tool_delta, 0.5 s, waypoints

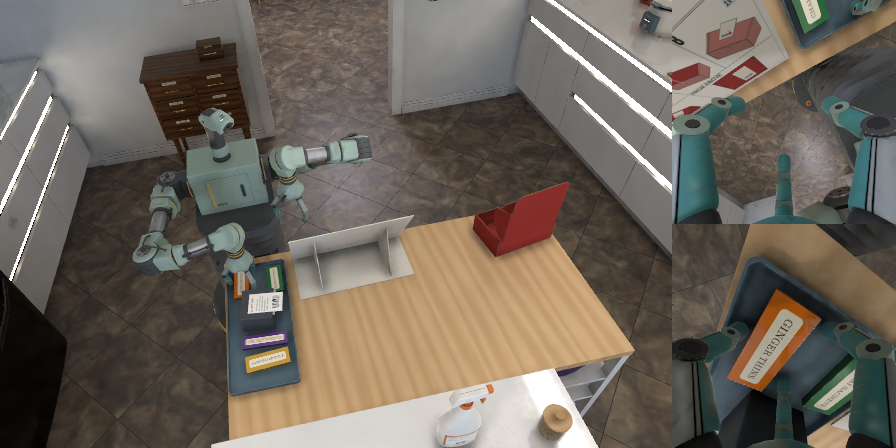R -437 1349 1041, 0 100 0, 98 0 18, 90, tips 0 -53 147, 46 27 147, -46 26 147. L -240 1169 1200, 0 100 0, -98 0 -22, 97, tips 0 56 147, 49 -28 147, -49 -28 147. Base. Camera 1370, -6 72 69, 100 8 0

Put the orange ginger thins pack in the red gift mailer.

R501497499500500501466t500513500i484491500m516490500 L500500500500500499500t500500500i501499500m500499500 B500500500
